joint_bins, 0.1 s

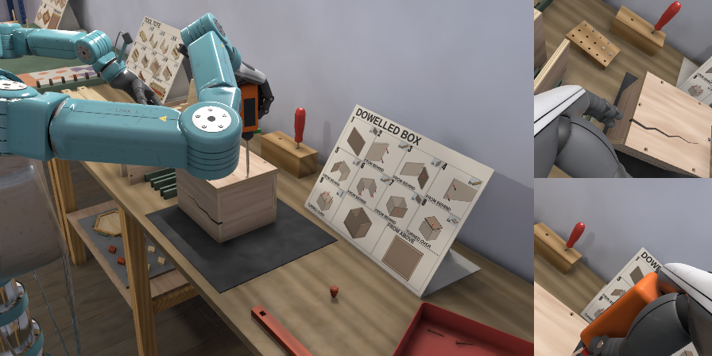R joints 82 48 -63 110 53 -89 63, 532 -226 311, 6 5 -100, 99 -14 5, 33, tips 27 22 124, 20 72 125, 4 69 124. L joints 81 45 -82 115 72 -52 127, 458 29 255, -10 -89 -44, -71 -24 66, 96, tips 15 12 123, 21 -106 124, 4 -106 125. Torso joints 401. Base. Camera -186 -1031 739, 61 63 -48, 72 -69 1

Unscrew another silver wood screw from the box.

130 129 130 131 129 126 129 48 128 128 128 128 128 128 128 128 128 128 128 128 129 128 128 129 255 128 128 128 128 128 128 128 128 128 128 128 128 128
